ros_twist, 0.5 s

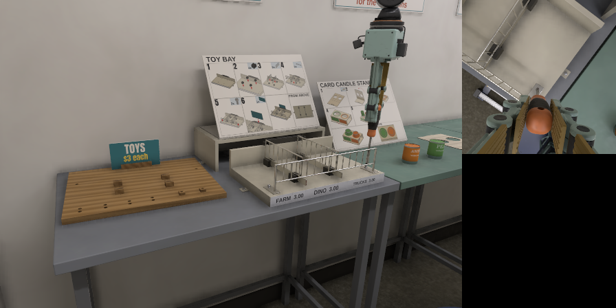R 343 -340 213, 1 -1 -100, -88 -47 0, 31. Base. Camera 1182 393 411, -41 -86 -31, -90 43 0

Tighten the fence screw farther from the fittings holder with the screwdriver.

twist: {linear: {x: -0.002, y: 0.006, z: 0.000}, angular: {x: 0.01, y: 0.01, z: -1.52}}
gripper: {position: 0.022}
cmd_vel: {linear: {x: 0.000, y: 0.000}, angular: {z: 0.000}}
